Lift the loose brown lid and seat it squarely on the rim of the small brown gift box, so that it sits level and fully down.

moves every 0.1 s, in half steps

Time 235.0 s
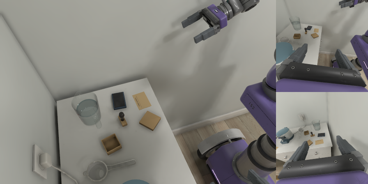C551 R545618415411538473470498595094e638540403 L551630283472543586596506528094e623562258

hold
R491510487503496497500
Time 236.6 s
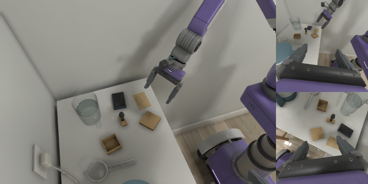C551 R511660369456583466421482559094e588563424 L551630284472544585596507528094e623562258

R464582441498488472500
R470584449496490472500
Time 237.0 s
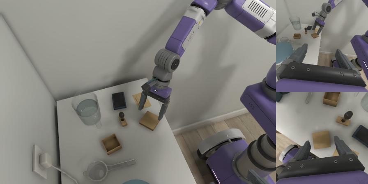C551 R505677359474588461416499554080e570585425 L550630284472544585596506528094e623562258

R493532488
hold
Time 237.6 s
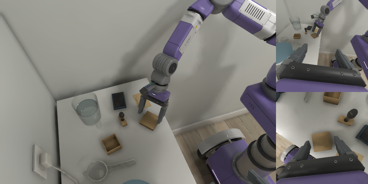C551 R505679358475588461416501555080e568589424 L550630283472543586596506528094e623562258

R502500494500502500497
R502508494
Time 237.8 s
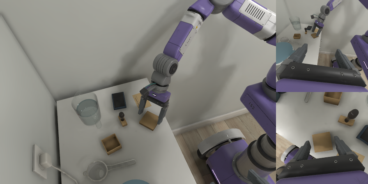C551 R505679358475588461417500555080e568588424 L551630283472543586596506528094e623562258

R501518498
R500524500500500500497
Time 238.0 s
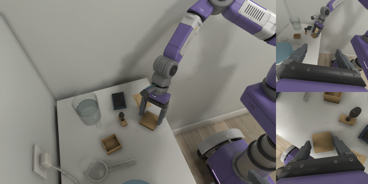C551 R505682357475589461417501555075e567589423 L551630283472543586596506528094e623562258

R500522500
R500514500500500500497
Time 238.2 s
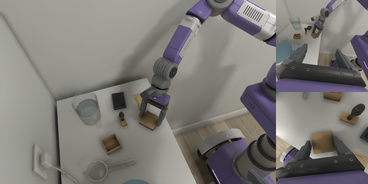C551 R505684357475588461417501555072e566590423 L550630283472543586596506528094e623562258

hold
hold
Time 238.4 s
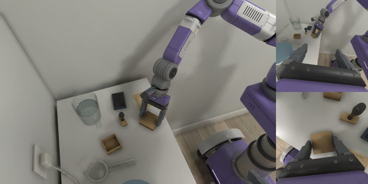C551 R505684357475588461417501555072e566591423 L551630283472543586596506528094e623562258

R500500500500500500497
hold
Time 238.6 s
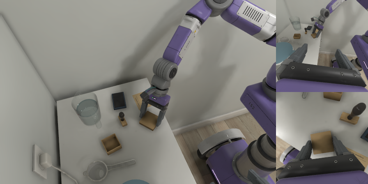C551 R505684357475588461417501555069e566591423 L551630283472543586596506528094e623562258

R500500500500500500497
hold
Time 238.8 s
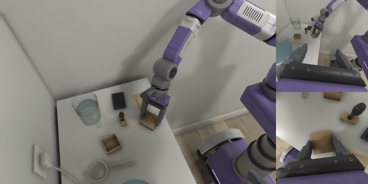C551 R505684357475588461417501555067e566591423 L551630283472543586596506528094e623562258

R500500500500500500497
hold
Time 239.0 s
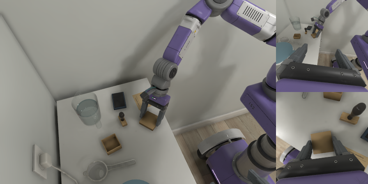C551 R505684357475588461417501555067e566591423 L551630283472543586596506528094e623562258

R500496500
R500482500
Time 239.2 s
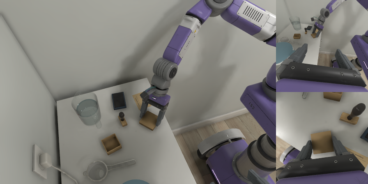C551 R505683357475588461417501555067e566591423 L550630283472543586596506528094e623562258

R498466499
R495454496
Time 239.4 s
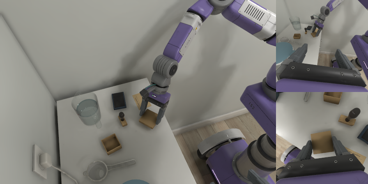C551 R505679357475588461417501555067e567589423 L551630283472543586596506528094e623562258

R494450492
R495468494
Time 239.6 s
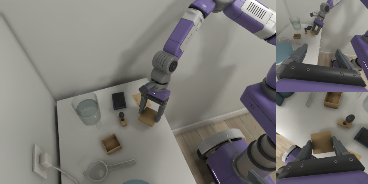C551 R504674356474588461417500555067e568587423 L551630283472543586596506528094e623562258

R499488498
hold
hold
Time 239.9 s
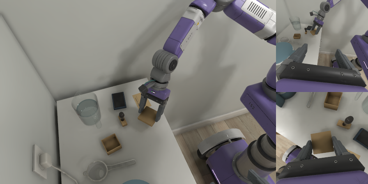C551 R504673356475588461417501555067e569586423 L550630283472543586596506528094e623562258

R484484485499506502496
R466470467499514504509
